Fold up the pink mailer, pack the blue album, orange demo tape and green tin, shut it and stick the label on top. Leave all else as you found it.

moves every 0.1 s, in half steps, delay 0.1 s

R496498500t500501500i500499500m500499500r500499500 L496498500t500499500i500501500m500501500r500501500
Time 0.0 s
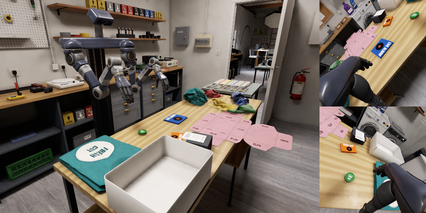C519 R448578511500600500559500419096t515488623i521606624m504606625r487607622l472604602e391582566 L499590621500600500441500581096t515512623i521394624m504394625r487393622l472396602e440597657

Rt500509501i500491501m500491500r500491500l500493504 L480494479500510500500t500496501i500505501m500505500r500505500l500503502
Rt500511501i500493501m500488500r500488500l500491505 L456488447500524500500i500506501
R498500500t500508501i500493501m500489500r500490500 L438484426500532500500t500492501i500507501m500505500r500505500l500503502
Rt500505500i500495500m500495500 L434482421500534500500i500506500m500505500r500505500l500504502
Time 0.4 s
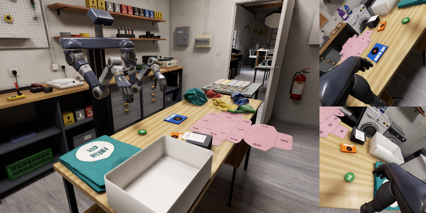C519 R448578511500600500559500419085t515497624i521598625m504597625r488597622l472597606e391582566 L493588614500600500451500587094t515509624i521400625m504398625r488398622l472398604e441597657

Rt500506501i500496500m500499500 L434482421500534500500t500494500i500505500m500505500r500505500
Rt500515501i500493501m500498500 L436482422498534500500t500496500i500504500m500505500r500505500l500503501
Rt500499500i500499500m500499500 L436484422498534500500t500496500i500505500m500505500r500505500
Rt500496499 L434484423498534500500t500495500i500505500m500505500r500505500
